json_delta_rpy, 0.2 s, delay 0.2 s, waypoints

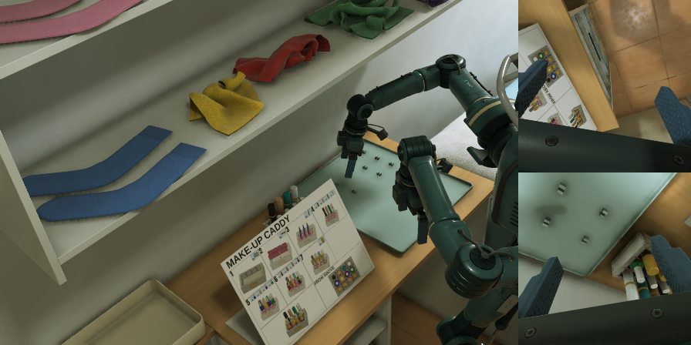R 371 -500 170, 21 -4 -98, 17 98 0, 90. L 351 -32 330, 0 0 -100, 0 100 0, 110. Base. Camera 799 1001 1362, -8 -79 -61, -98 19 -12

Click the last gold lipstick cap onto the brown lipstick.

{"done": true}
